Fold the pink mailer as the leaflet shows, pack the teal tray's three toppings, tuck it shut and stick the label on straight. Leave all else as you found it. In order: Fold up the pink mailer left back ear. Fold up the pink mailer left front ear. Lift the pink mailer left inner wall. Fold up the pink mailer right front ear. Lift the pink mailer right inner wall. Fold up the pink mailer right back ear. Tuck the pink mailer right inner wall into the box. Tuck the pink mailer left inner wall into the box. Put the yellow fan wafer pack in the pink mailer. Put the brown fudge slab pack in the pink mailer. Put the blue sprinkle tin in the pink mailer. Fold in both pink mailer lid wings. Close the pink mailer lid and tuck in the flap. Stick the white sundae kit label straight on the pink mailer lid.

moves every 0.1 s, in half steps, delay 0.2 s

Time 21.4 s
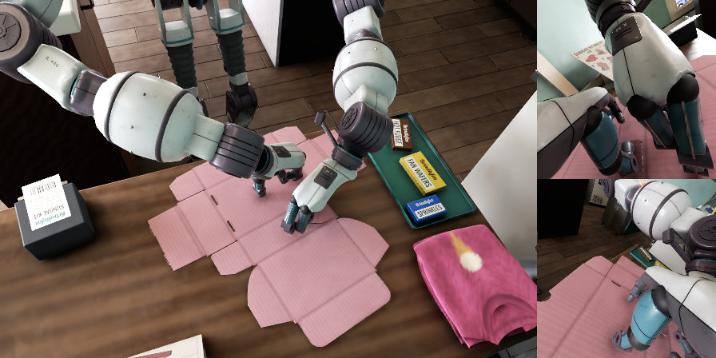C557 R516703379501600500586499551045t522512653i521602654m508554586e393629401 L528705354488598484560520578025t524473633i525411635m509446593e567661492

Rt499502500i500501500m500501501 L504504498
Rm500500503 L520476507t501501501
Rt500501500m500500504 L541442520
Ri500501500m500500503 L561428531
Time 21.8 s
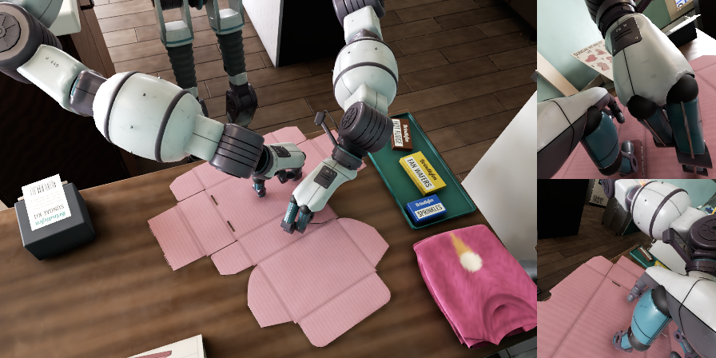C557 R516703379501600500586500551046t522513653i521603654m508554585e393629400 L529703355488598484560520577025t524474634i525411635m509446593e569661493

Ri500501501m500500503 L567440541
L569458551503500501500t500499499
Rm500500502 L567472561504502498500
L557490574507504497500e555486564
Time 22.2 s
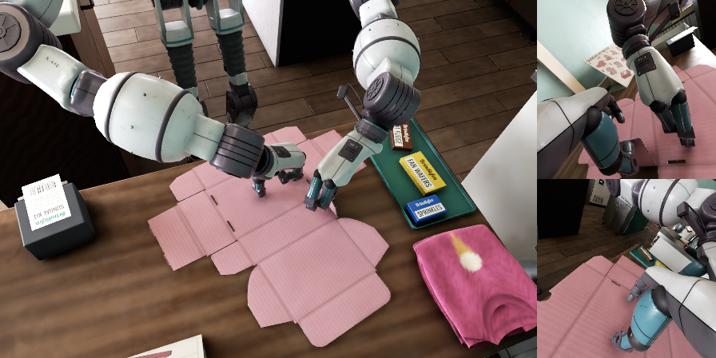C557 R516703379501600500586499551046t522512653i521602654m508554589e392629401 L542689364488598483560521578025t524474634i525411635m509446593e580658501

Rt499500500m500500501 L542504586509504496500
L521512593509504496500
Rm500500501 L500514593507506497500
L472514590
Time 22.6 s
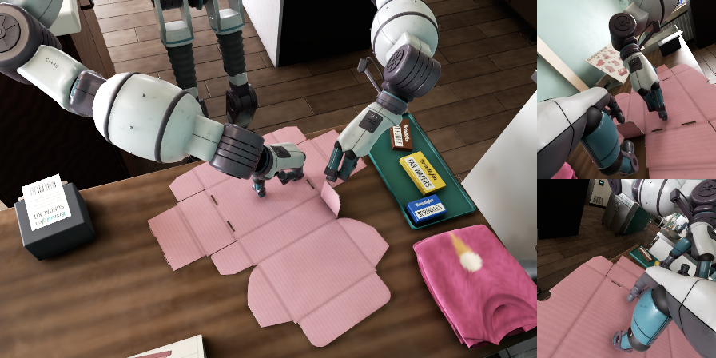C557 R516703379501600500586499551046t522512653i521602655m508554591e392629401 L551688382491599487562516577024t524473633i525411635m509446593e590656516

L453512585506504500500
L446512583
L445512581504502498500
L445514581504502498500
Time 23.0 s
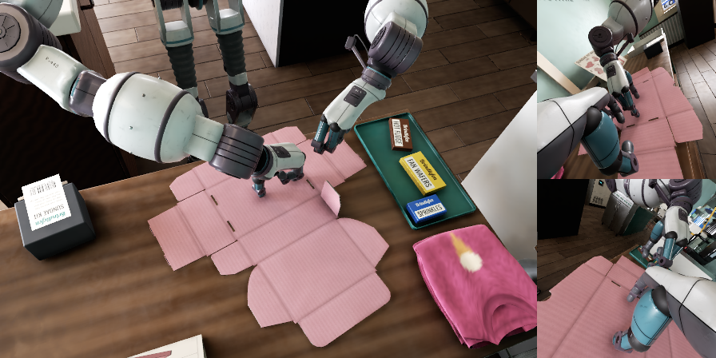C557 R516703379501600500586499551046t522512653i521602655m508554591e392629401 L543690401492599490564513576024t524473633i525411635m509446593e593657531

L447520576504504500500
L463548557
L478572531503502501500
L493556509
